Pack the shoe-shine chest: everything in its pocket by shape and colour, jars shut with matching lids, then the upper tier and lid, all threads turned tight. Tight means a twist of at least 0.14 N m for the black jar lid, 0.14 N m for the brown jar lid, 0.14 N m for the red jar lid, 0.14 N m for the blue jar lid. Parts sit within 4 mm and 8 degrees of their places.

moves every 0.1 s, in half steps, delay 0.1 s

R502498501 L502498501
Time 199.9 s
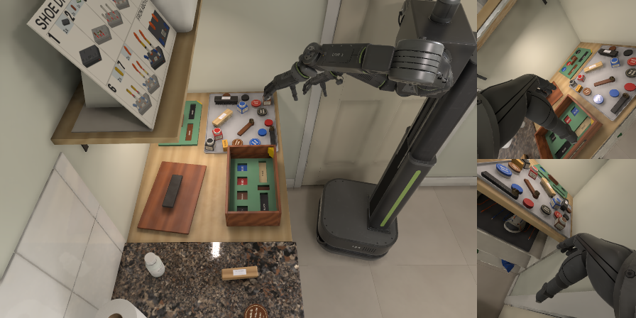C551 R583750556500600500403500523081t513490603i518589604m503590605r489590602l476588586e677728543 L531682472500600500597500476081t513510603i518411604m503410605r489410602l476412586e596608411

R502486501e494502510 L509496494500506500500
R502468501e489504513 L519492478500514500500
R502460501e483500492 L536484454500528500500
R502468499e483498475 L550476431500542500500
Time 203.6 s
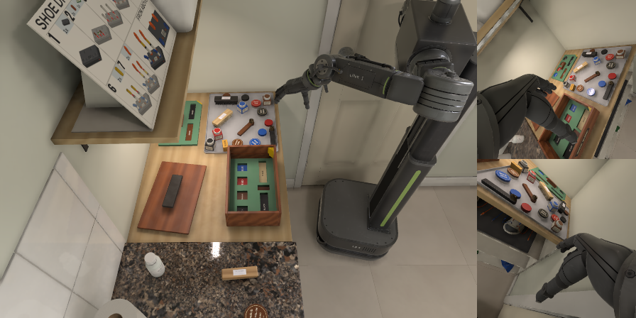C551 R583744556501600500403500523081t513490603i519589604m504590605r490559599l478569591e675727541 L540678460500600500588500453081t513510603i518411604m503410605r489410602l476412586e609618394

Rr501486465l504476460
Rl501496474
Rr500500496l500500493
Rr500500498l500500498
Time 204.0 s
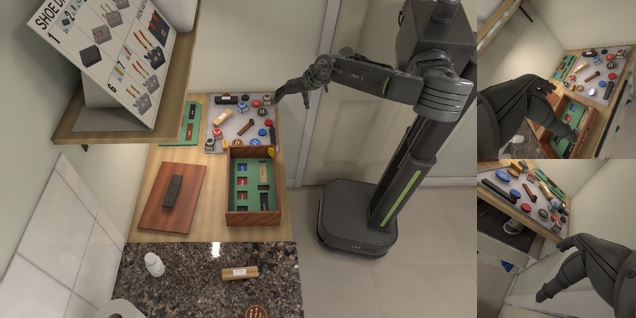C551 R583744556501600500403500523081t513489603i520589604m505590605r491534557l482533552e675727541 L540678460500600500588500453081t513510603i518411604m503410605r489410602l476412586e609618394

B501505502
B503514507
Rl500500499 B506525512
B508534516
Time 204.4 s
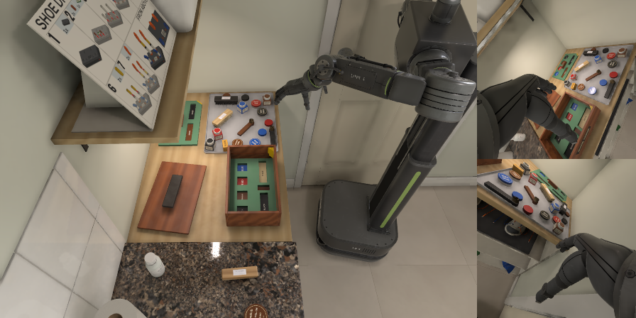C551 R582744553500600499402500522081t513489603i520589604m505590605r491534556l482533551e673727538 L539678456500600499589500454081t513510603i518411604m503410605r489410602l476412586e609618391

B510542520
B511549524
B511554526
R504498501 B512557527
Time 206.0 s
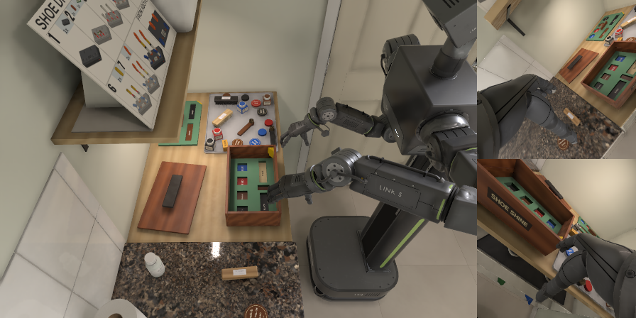C551 R550744471501600500400501501081t513489603i520589604m505590605r491534556l482533550e642727477 L528678368500600500597500474081t513510603i518411604m503410605r489410602l476412586e610618319

hold
hold
R499498498
R492490494499496504500
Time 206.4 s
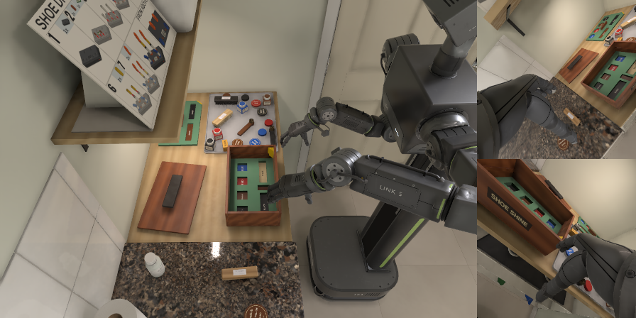C551 R550744470501600500400501501081t513489603i520589604m505590605r491534556l482533550e642727476 L528678367500600500597500474081t513510603i518411604m503410605r489410602l476412586e611619318

R477478481497490511500e475506517
R457460462494480518500e456510530
R440442437492472525500e433512544 L503498503
R429424417489462530500e411510556
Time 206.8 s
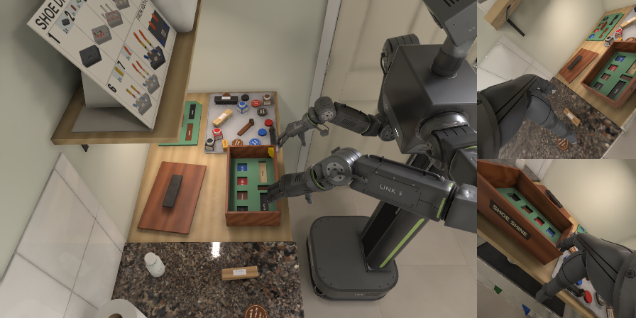C551 R544740466494600498400494494081t513489603i520589604m505590605r491534556l482533550e638728478 L529678367500600500597500474081t513510603i518411604m503410605r489410602l476412586e611618318

R429410401490454534500e390504570
R435402393491446535500e371494583
R447404392496442534500e357478595
R459416399501438529500e345458604
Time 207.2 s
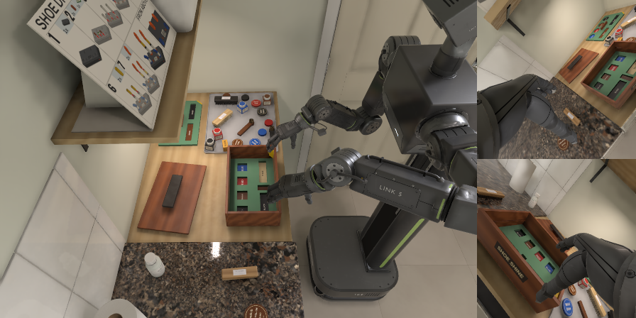C551 R532725449477597490408475469081t513489603i520589604m505590605r491534556l482533550e622729489 L528678367500600500597500474081t513510603i518411604m503410605r489410602l476412586e611618318

R470432417507440521500e341432613
R476454446516444512500e343406619
R475472484521454503500e355380624
R469488525528466495500e372358626
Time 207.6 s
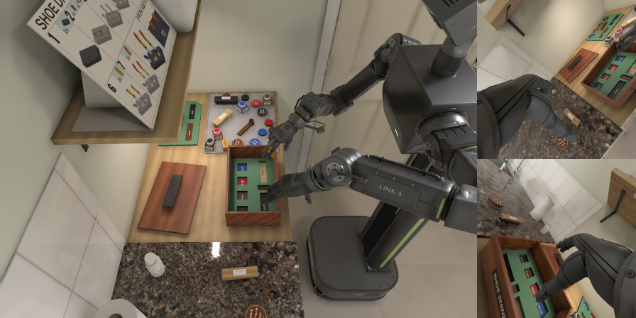C551 R526714436470594487427468440081t513489603i520589604m505590605r491534556l482533550e596720506 L528678367500600500597500474081t513510603i518411604m503410605r489410602l476412586e611619318

R460496568530482488500e396338626
R448494611530500482500e424328621
R441484646526516479500e453324615
R439470671519530477500e482328608
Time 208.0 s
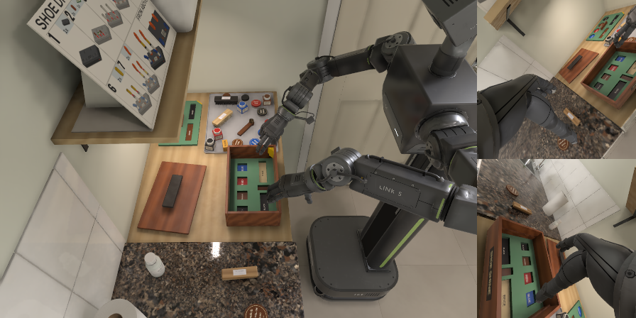C551 R519714447476597501432484429081t513489603i520589604m505590605r491534556l482533550e577696527 L528678367500600500597500474081t513510603i518411604m503410605r489410602l476412586e611618318

R444456682510540477500e509340599
R453444684503546479500e531356587
R463436677497550482500e544376573
R474434664490550486500e553396563
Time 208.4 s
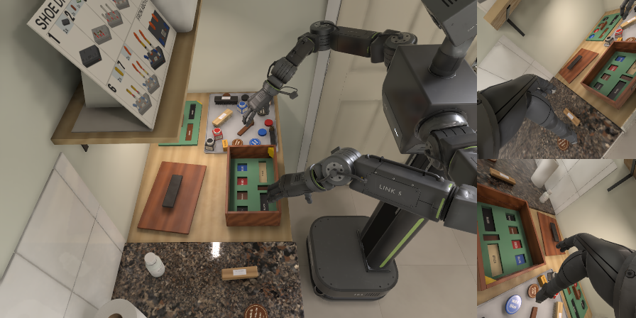C551 R510707477491599511417498445081t513489603i520589604m505590605r491534556l482533550e577669544 L528678368500600500597500474081t513510603i518411604m503410605r489410602l476412586e611619318

R483438643487548491500e555420552
R492444620486542493500e552440540 Le496498501
R498454596486536495500e542460528
R502466570489526497500e532470519
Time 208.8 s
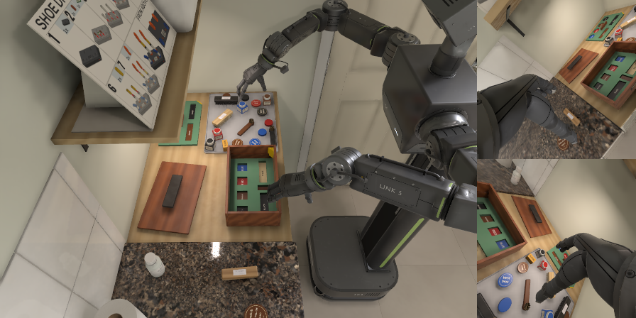C551 R507697500498600505405500469081t513489603i520589604m505590605r491534556l482533550e586653554 L528678368500600500597500474081t513510603i518411604m503410605r489410602l476412586e611619318

R503478543491516498500
R503488520496508499500
hold
hold
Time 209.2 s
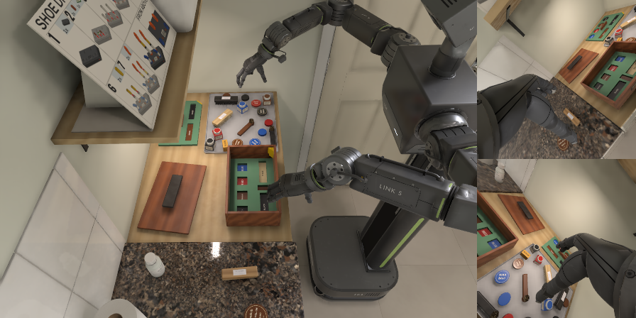C551 R507694507500600500402500478081t513489603i520589604m505590605r491534556l482533550e591650557 L528678368500600500597500474081t513510603i518411604m503410605r489410602l476412586e611619318

R502498499
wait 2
R502502499 L502502501
R502510499 L502510499
R502522499e498524499 L502522499e496518501
R502536501e498540499 L504536499e498536501
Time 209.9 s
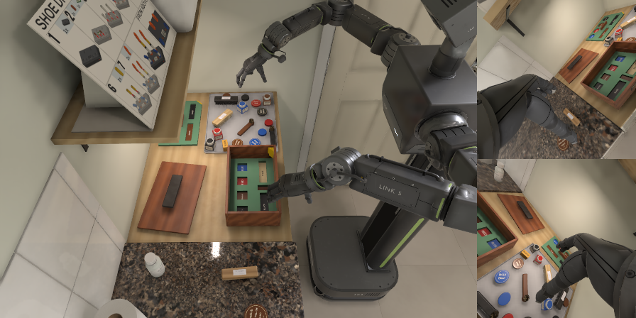C551 R507694507500600500402500479081t513489603i520589604m505590605r491534556l482533550e591650557 L528678368500600500597500474081t513510603i518411604m503410605r489410602l476412586e611619318

R502550501e498554499 L504550501e498550501
R502562501e498558499 L502562501e494554502
R504564499e498558499 L502564499e494554502
R504560499e498556499 L502560499e496554501
